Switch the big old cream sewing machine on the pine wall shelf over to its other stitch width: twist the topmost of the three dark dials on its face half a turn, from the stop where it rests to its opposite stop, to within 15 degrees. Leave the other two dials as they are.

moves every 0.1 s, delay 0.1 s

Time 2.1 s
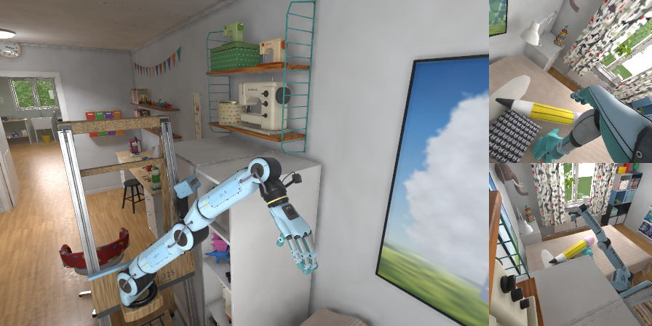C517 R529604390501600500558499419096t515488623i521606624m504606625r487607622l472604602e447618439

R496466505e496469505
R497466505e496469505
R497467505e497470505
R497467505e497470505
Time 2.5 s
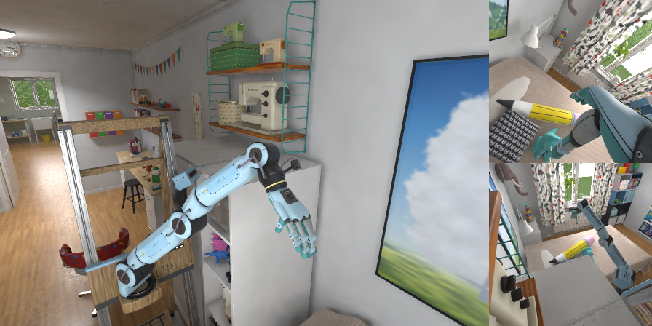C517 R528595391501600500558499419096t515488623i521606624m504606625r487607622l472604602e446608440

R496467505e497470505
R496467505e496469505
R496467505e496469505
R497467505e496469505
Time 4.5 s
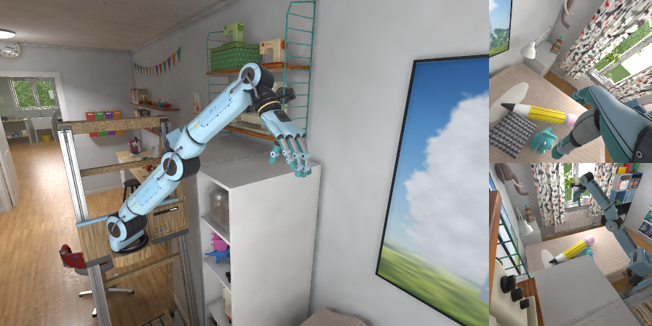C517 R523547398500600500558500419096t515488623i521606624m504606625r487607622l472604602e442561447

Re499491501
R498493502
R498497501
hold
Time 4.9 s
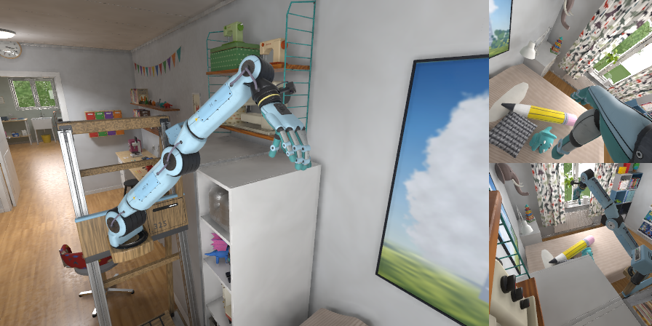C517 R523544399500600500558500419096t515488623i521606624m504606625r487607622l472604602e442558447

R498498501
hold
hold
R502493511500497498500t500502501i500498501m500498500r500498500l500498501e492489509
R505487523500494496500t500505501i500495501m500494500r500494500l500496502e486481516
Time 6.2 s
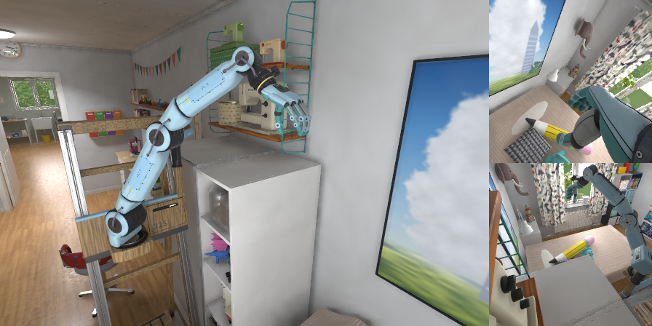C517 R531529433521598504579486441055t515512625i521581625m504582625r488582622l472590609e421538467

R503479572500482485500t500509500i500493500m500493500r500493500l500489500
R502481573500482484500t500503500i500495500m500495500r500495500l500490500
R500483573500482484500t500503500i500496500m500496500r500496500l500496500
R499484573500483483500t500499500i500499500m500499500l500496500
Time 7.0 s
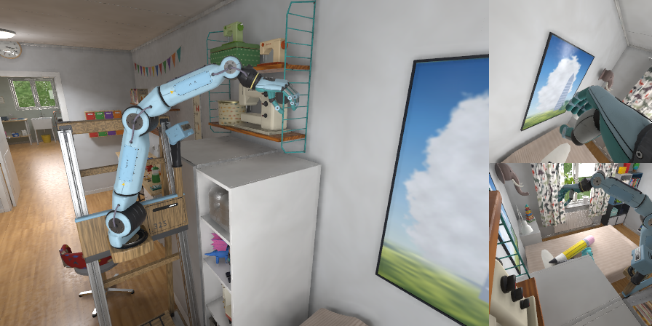C517 R534518481549585517586455474030t515524624i521569625m504570625r488570622l472574609e397528477

R493490573500485483500t500500501i500501500m500500501
R491492574501485482500t500498500m500501500
R489492574501486482500
R488494574500486482500
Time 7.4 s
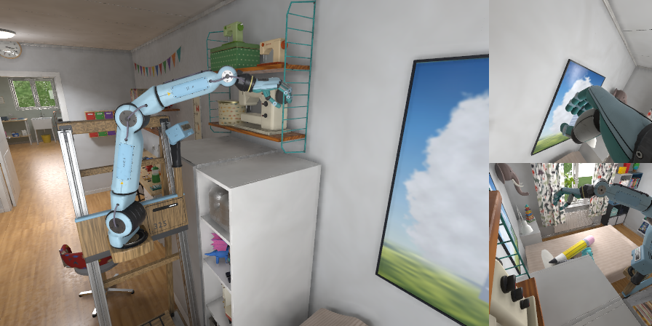C517 R532515504561575526579439488029t515525624i521569625m504570625r488570622l472573609e389527480

R486494574500487482500t500499500
R486495570500488483500
R488496554501491487500
R491498537501494492500
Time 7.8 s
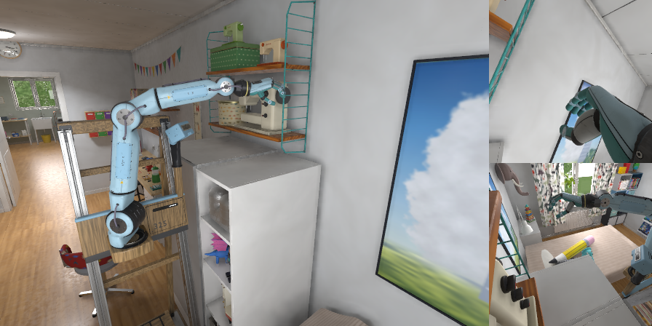C517 R528512530571561536565424499031t515524624i521570625m504570625r488570622l472573609e386526482

R494499521500496495500
R495499516500498496500
R496499513500498497500
R496499513500498497500
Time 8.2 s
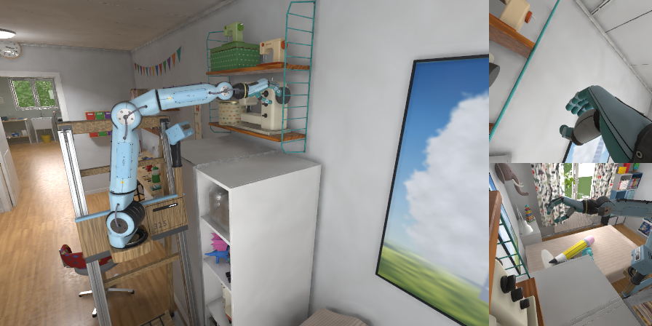C517 R527512536573557539561421501031t515524624i521570625m504570625r488570622l472573609e385526483

R497499513500498497500
R497499512
R496499513500499497500
R496499513500498497500
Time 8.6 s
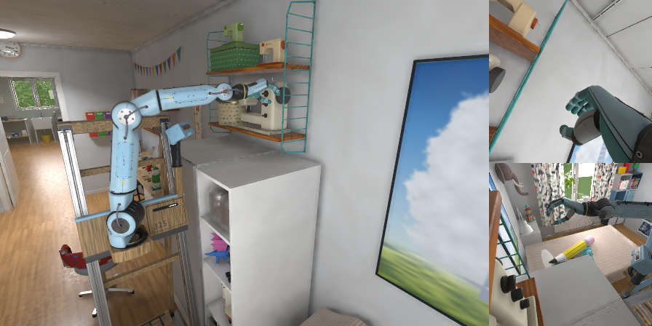C517 R526512540573555540559419503031t515524624i521570625m504570625r488570622l472573609e386526484

R496499513500498497500
R496499513500498497500e497500508
R495500513500499497500e497500510
R494499514500499496500e495500511
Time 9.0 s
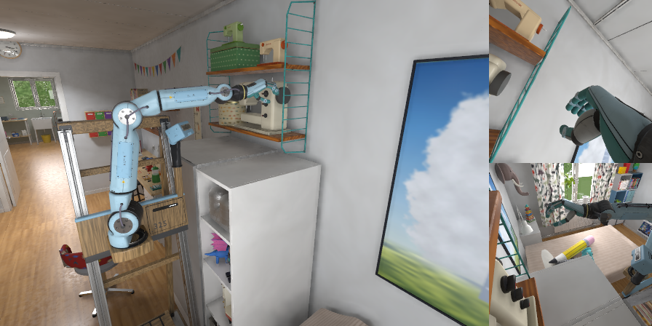C517 R525512544574553542557418504031t515524624i521570625m504570625r488570622l472573609e385526485

R494499515500498496500e495500511
R493498516500498496500e496500509
R493498516500498496500e497500507
R494498515500498496500
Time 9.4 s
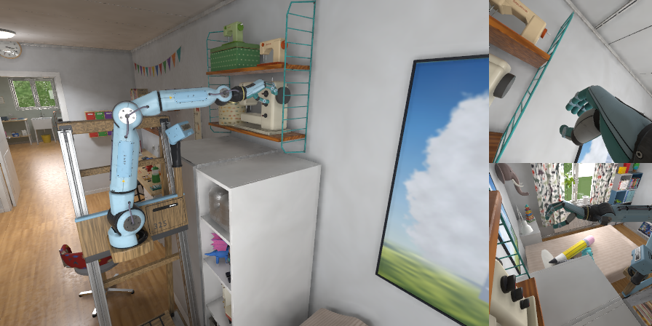C517 R524512549575550543553415505031t515524624i521570625m504570625r488570622l472573609e384526488

R495498513501499496500
R495499513501499497500
R495499513500499497500
R495500512500498497500
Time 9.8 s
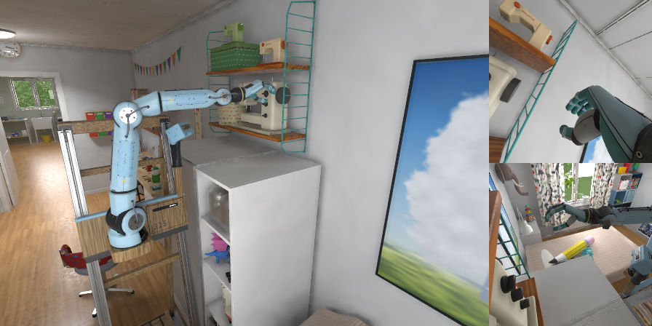C517 R522511553577547544550413505031t515524624i521570625m504570625r488570622l472573609e384526489

R492500521500497495500
R486500539500495491500
R480500557501494487500
R476501567501493484500e509503513
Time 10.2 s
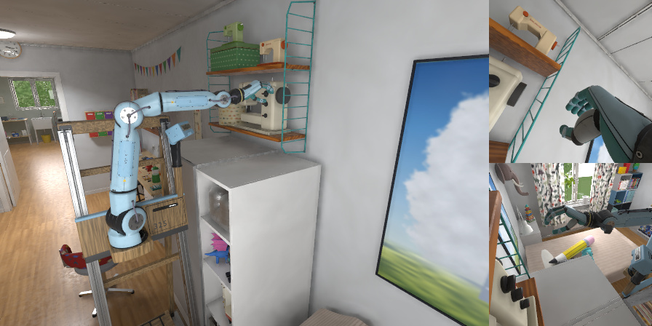C517 R520511561578542547544410507031t515524624i521570625m504570625r488570622l472573609e384526491

R475502570501493483500e513504515
R474503569501494483500e517505516
R475502566501494484500e519506517
R477503560502495486500e520506517
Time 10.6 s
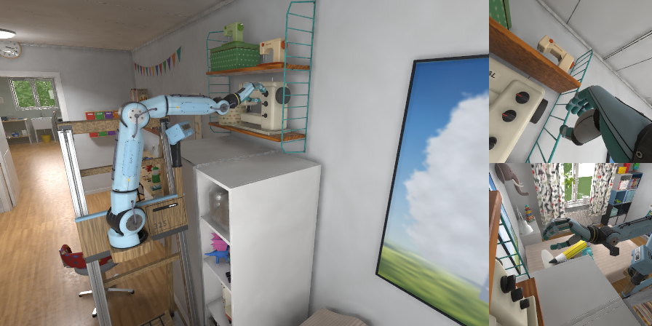C517 R512511583580527553526404509031t515524624i521570625m504570625r488570622l472573609e389528496

R481501549502496488500e519506514
R485502538502497491500e516505512
R489501527501498494500
hold
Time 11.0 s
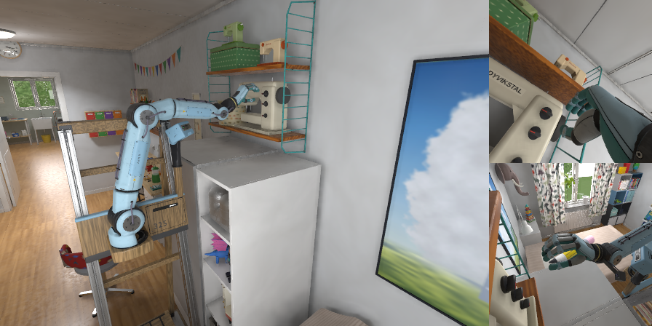C517 R507512599581515557513401508031t515524624i521570625m504570625r488570622l472573609e394530500

hold
R498499502
hold
hold
hold
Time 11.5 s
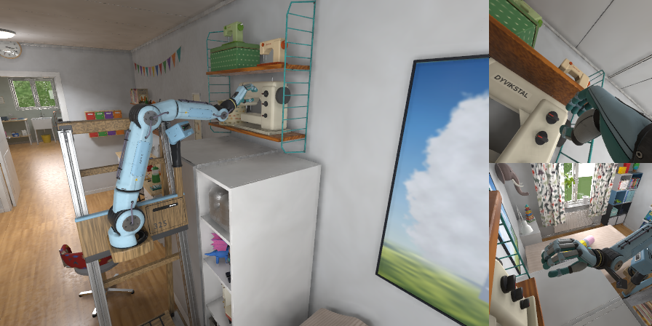C517 R505512602581514557511401508031t515524624i521570625m504570625r488570622l472573609e395530501

hold
hold
R498499499
hold
hold
hold
R499499500
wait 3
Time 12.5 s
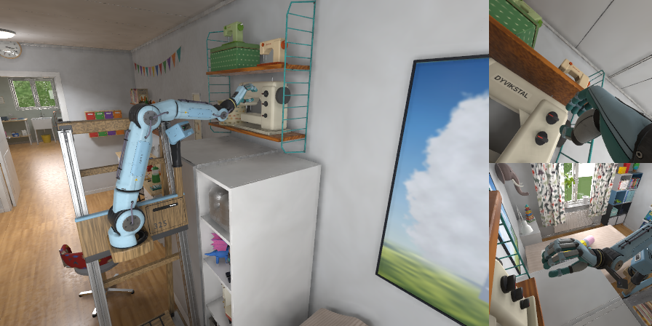C517 R505511602581514557511401508031t515524624i521570625m504570625r488570622l472573609e395530501

Re506501495
hold
Re510501491
hold
Re510500491
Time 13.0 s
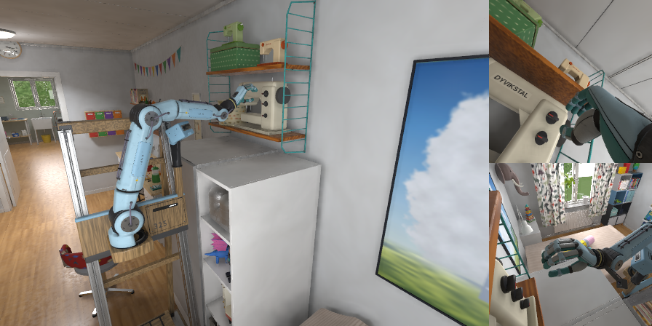C517 R505511602581514557511401508031t515524624i521570625m504570625r488570622l472573609e397530499

hold
R501498502t500503500i500497500m500497500r500496500l500497500e512502494
R504497506500501500500t500504500i500496500m500496500r500495500l500495500
R510496513t500504500i500495500m500496500
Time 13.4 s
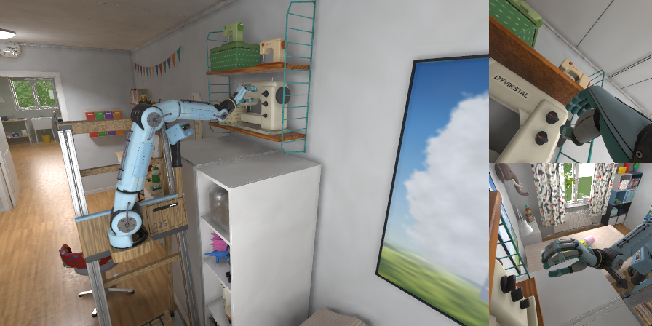C517 R506511603581514557511401508027t515526624i521568625m504568625r488567622l472570609e400531497

R517497519500502500500i500499500m500499500
R522497523500503499500t501513496i500493498m500497499
R525497523t500501500i500499500m500498500
R524497521t500506499i500496500
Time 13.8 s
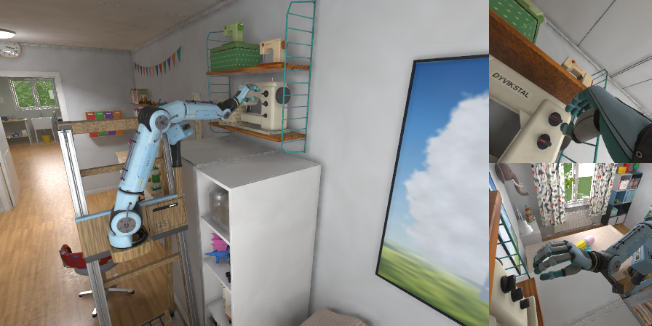C517 R511510608582514555512401508016t516533623i521563624m504565624r488565622l472568609e408534502

R522498517500501500500t499494502i500503501m500501501e529516516
R518499514t500502500i500499500m500499500e526514511
R514499510t500496501i500502500m500500501
R510499507t500501501i500497500m500497500r500496500l500496500
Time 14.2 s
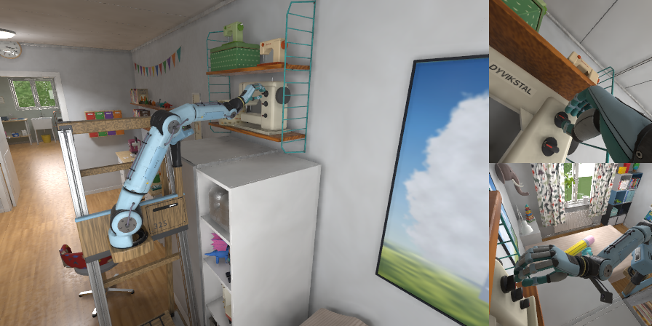C517 R519510614583514554512401508017t515532624i521563625m504565625r488565622l472568609e417539507

R506499504t500502501i500496500m500495500r500495500l500494500
R503499502m500494499r500495500l500494500
R501499501t500505500i500496500m500495500r500495500l500494500
Rt500505500i500496500m500495500r500495500l500494500
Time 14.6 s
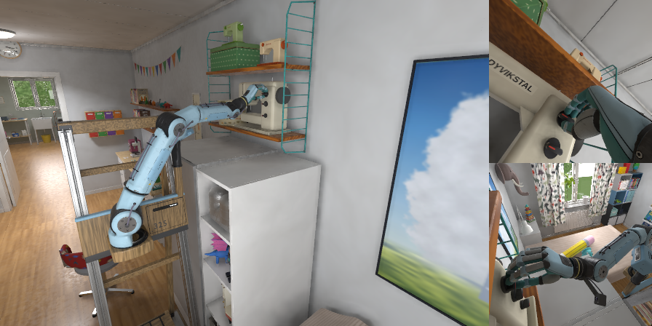C517 R521510615583514554512401508011t515534625i521559625m504559625r488560622l472562609e419540508

Rt500505500i500496500m500496500r500495500l500494500
Rt500500499i500495500m499500500r500495500l501494500
R499499500t501517494i500493497m500496498r500496500l501497500
Rt504532485i499485493m501492496
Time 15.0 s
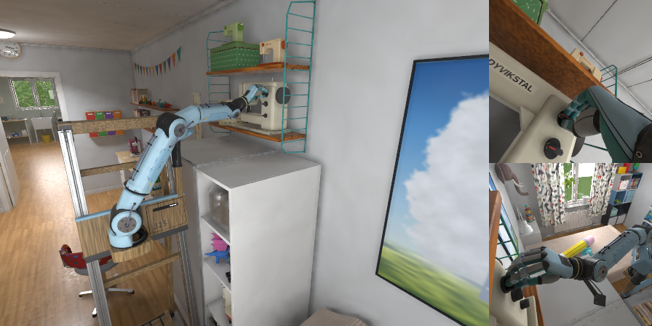C517 R521510615583514554511401508006t515536624i521556626m504557625r488554622l473554610e419541508

Rt506543475i498479489m501488494
R499499500501500500500t506541476
R498498500503500502500i498478489m501487494r500499500l500499500
R498498500507500505500e503502500
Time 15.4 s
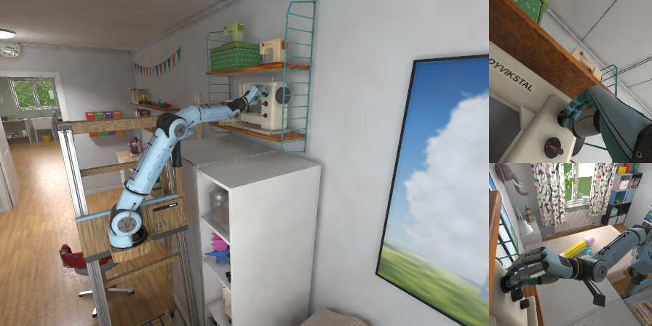C517 R522510615583514554512401507003t516538624i522556625m504557625r488552622l473554610e419541508

R499498500511500509500
R499498499516500513500e509505499
R499498499518500515500
R499498499519499516500e513507499
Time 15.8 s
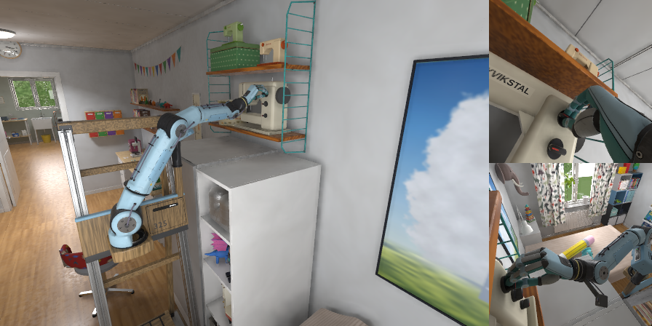C517 R521510616581515556521402495003t515538624i520556625m506557625r488552622l473553610e421542508

R499498499519499516500
R499498499520499517500e513508500
R499498499520499517500
R499498499520498516500e515509501
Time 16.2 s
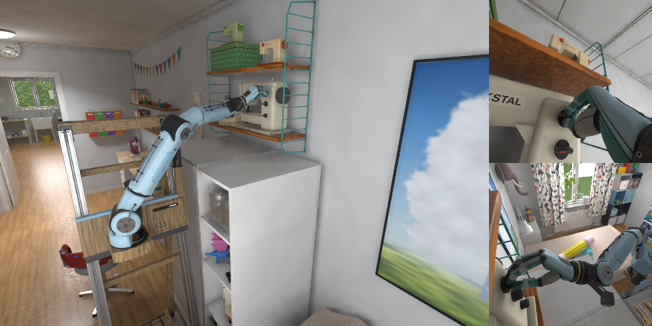C517 R522510615578516561541413472003t515538624i520556625m506557625r488552622l473553610e425544509

R499499499520498516500e516510501
R500499499520498516500e517512501
R499499499520498516500e516512502
R499499499520498516500
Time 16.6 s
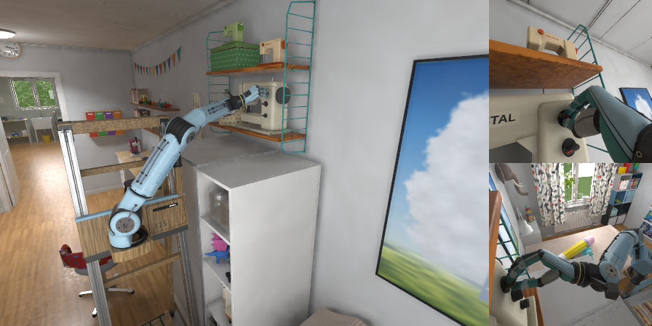C517 R522510615574515566555430455003t514538624i520556625m506557625r488552622l473553610e430547509

R499499499520498515500e514511504
R499499499520498515500e514512504
R499500499520497515500e515513504
R499500499520497515500
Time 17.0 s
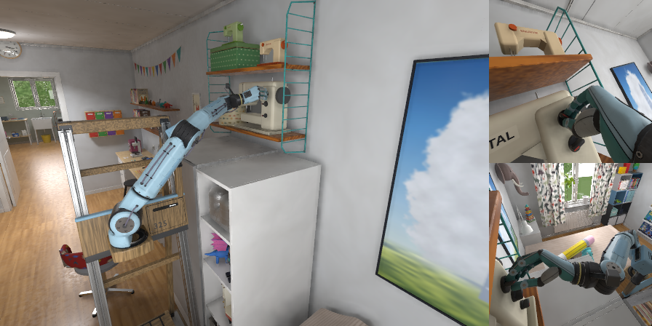C517 R522510615570512570566452442003t515538624i520556625m506557625r488552622l473553610e434551511

R499500499520497515500e511512506
R499500499521497515500e512513507
R499500499521497514500e514515507
R499500499521497514500t508540476m499486493
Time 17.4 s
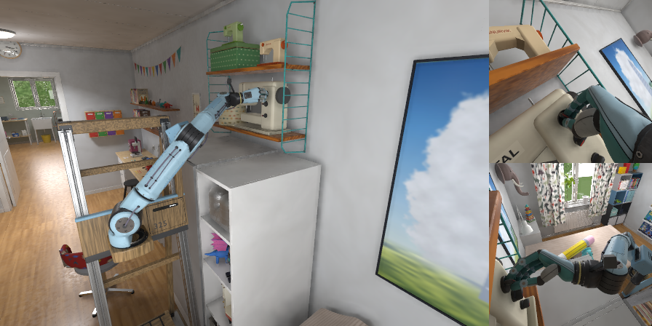C517 R522510615567507574573474436003t515538624i520556625m506557625r488552622l473553610e438555513

R499500500521497514500e511513507
R499500500521497514500e511513508
R499501500521497514500
R499501500521497514500
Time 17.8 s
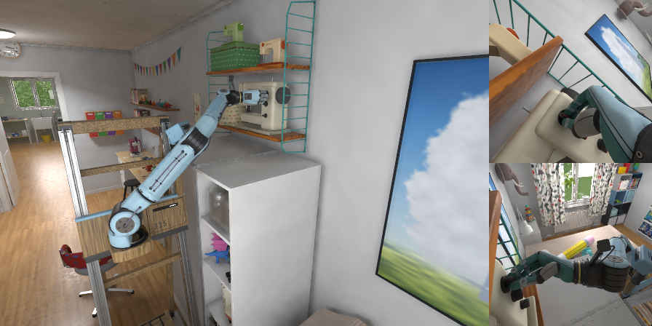C517 R522510615565498576576504435003t515538624i520556625m504556625r488552622l473553610e441559515

R498501500521497514500e505510508
R498501500521497513500
R498501500522497513500
R498500501522498513500m501488494
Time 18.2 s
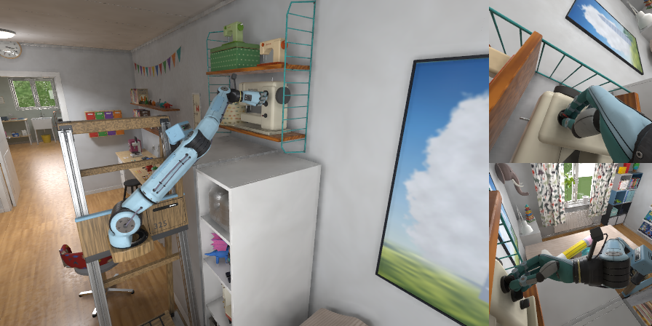C517 R522510615564491576575527440003t516538624i520556625m504556625r488552622l473553610e442562518

R498500501522498513500
R498500501522498513500
R498500501522497513500
R498500501522497513500
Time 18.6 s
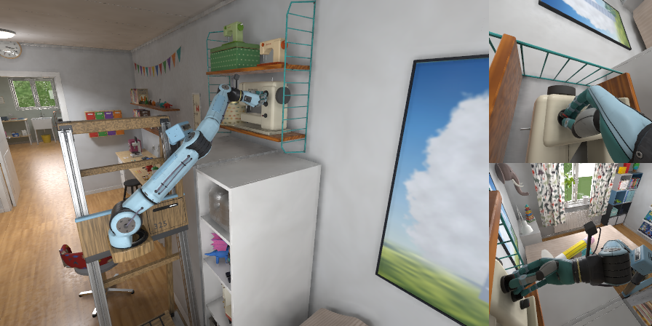C517 R522511615566481573569555452004t516537624i520556625m505556625r488552622l473553610e442563520

R498500501522498513500
R498500501522498512500
R498500501522498512500
R498500501522498512500
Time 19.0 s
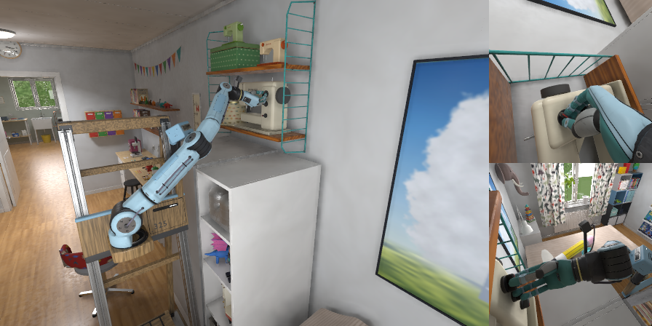C517 R522511615568475569561572467004t516537624i520556625m505556625r488552622l473553610e442564521

R498499502522498513500
R497499502522499513500
R497499502522499513500t505541476
R497499502522499512500
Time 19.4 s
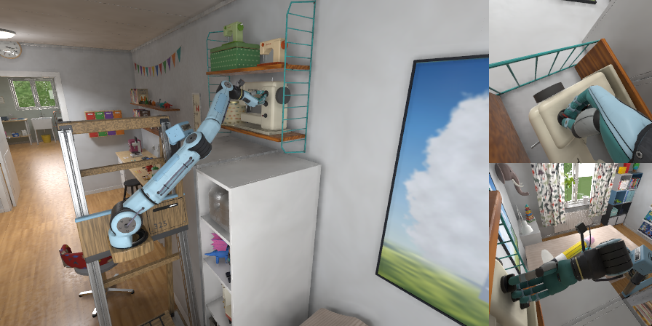C517 R522511615572469563549586486004t516537624i520556625m505556625r488552622l473553610e442564522

R497499502522499512500
R497499502522499512500
R497499502520499511500
R497498502517499509500
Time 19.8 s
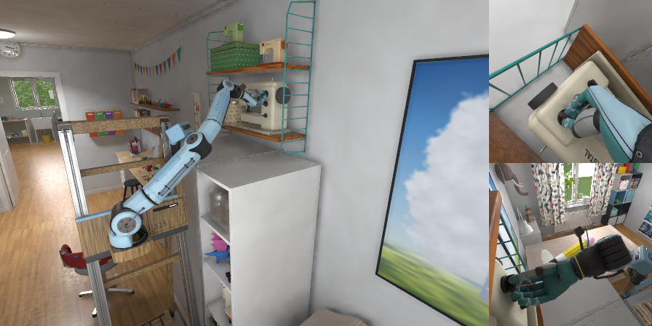C517 R522511615577466554534593510004t516537624i520556625m505556625r488552622l473553610e442565522

R498498501513500507500
R498498501510500505500
R498498501507500503500
hold
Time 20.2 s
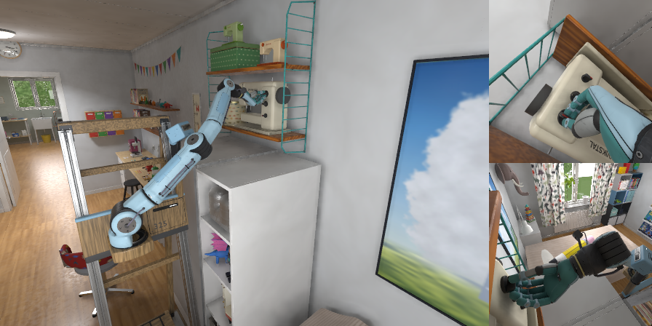C517 R522511615580466550527594521004t515537624i520556625m505557625r488552622l473553610e442565523

hold
hold
hold
R497498500t503523491i500489496m500493497
Rt501500500i500499500m500499500
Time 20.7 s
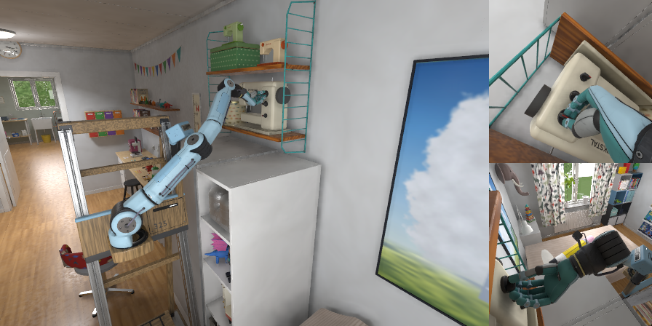C517 R522511615580466550526594523005t515537624i520556625m505558625r488552622l473553610e443565522

R496498500t500499500i500501500m500501500r500501500l500501500
R495498499
R494498498t500500499i499501500m500501500r500502500l500502500
R492499495m500501500r500502500l500502500
